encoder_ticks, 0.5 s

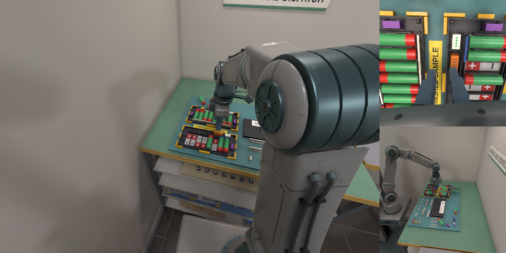R joints -41 12 -27 108 6 62 100, 474 132 58, 0 0 -100, -100 -3 0, 19. Torso joints 303. Base. Camera 3 165 516, 69 13 -72, 18 -98 0
1580,2189,1743,3275,2118,2748,3184,19,303,0,0,2048

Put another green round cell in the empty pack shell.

1718,2366,1816,2994,2156,2854,2667,75,302,0,0,2048
